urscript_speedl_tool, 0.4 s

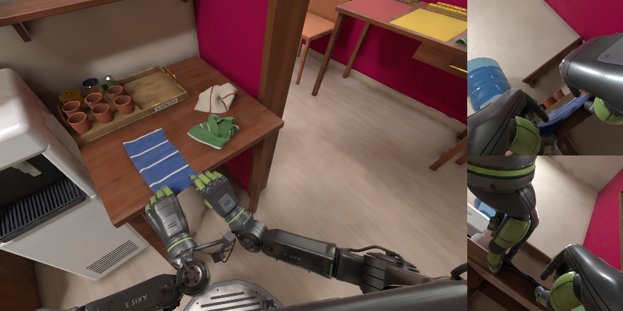R -111 530 323, -69 22 69, -19 -97 11, 4, tips 15 33 123, 16 61 124, 6 43 73, -10 40 65, -22 39 59. L -179 535 277, -42 55 72, 27 83 -48, 12, tips 15 -28 124, 16 -66 125, 7 -43 74, -10 -40 66, -21 -39 59. Base. Head -8 52. Camera 535, 0 79 62, 100 0 0

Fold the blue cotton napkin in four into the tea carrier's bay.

speedl(in_tool([-0.002, 0.000, -0.001, 0.00, 0.00, 0.00]), a=5) # right
rq_move(255) # right
set_thumb([0.005, 0.047, -0.016]) # right
set_index([0.006, -0.044, -0.016]) # right
set_middle([-0.001, 0.000, -0.007]) # right
set_ring([-0.001, 0.000, -0.009]) # right
set_little([0.001, 0.001, -0.009]) # right
speedl(in_tool([0.001, -0.002, -0.008, 0.00, 0.00, 0.00]), a=5) # left
rq_move(255) # left
set_thumb([0.004, -0.045, -0.013]) # left
set_index([0.009, 0.044, -0.014]) # left
set_middle([0.000, 0.000, -0.006]) # left
set_ring([-0.001, 0.000, -0.005]) # left
set_little([-0.001, 0.000, -0.003]) # left
set_base([0.000, 0.000, 0.000])
set_head([0.00, 0.00])
